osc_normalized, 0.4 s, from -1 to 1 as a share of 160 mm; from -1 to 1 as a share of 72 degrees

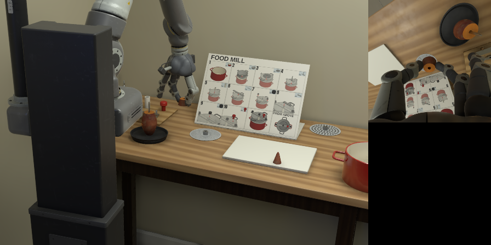R 539 -110 173, 12 -5 -99, 53 85 2, 28, tips 0 -27 176, 30 99 175, 0 24 178, -30 98 175. Base. Camera -1211 -611 791, 90 25 -36, 28 -96 2

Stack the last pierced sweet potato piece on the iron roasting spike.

[-0.032, 0.554, 0.096, 0.001, 0.001, 0.017, 0.83, 0.000, 0.000, 0.000, 0.000, 0.000, 0.000, 0.000, 0.000, 0.000, 0.000, 0.000, 0.000, 0.000, 0.000, 0.000]
